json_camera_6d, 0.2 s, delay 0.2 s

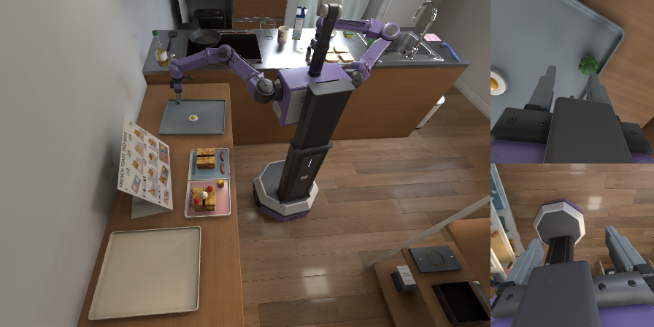R 440 -661 1460, -2 60 80, 97 -19 17, 94. L -440 -434 1522, -16 63 76, -29 -77 57, 47. Base. Camera 1044, 2 -60 -80
{"right": {"position": [0.440, -0.661, 1.460], "rotation": [-0.253, -0.780, 0.573, 0.967, -0.190, 0.168], "gripper": 0.094}, "left": {"position": [-0.440, -0.434, 1.522], "rotation": [-0.944, 0.129, -0.303, -0.288, -0.769, 0.570], "gripper": 0.047}, "base": [0.000, 0.000, 0.000]}

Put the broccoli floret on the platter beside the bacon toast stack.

{"right": {"position": [0.440, -0.661, 1.460], "rotation": [-0.253, -0.780, 0.573, 0.967, -0.190, 0.168], "gripper": 0.094}, "left": {"position": [-0.457, -0.446, 1.545], "rotation": [-0.975, 0.008, -0.223, -0.141, -0.797, 0.587], "gripper": 0.047}, "base": [0.000, 0.000, 0.001]}
